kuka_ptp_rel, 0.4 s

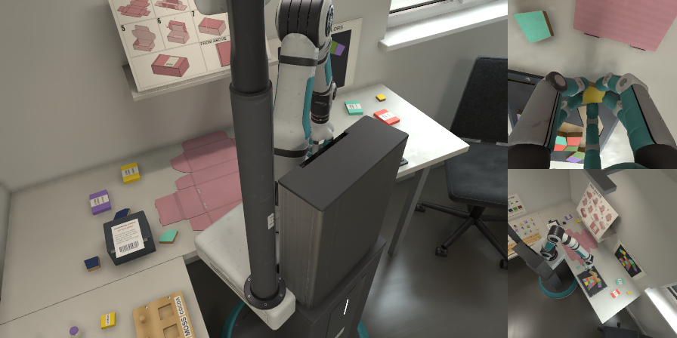R joints 64 16 130 1 34 -5, 233 -355 848, 1 1 -100, 49 -87 0, 27, tips 0 -22 147, 20 -6 147, 14 18 148, -12 17 147, -21 -7 147. Torso joints 619. Base. Camera -348 437 1688, 56 -48 -68, -69 -72 -6

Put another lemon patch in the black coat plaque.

PTP_REL {A1 8.52, A2 5.99, A3 -9.31, A4 0.10, A5 3.40, A6 -7.44}
GRIP(12.0)
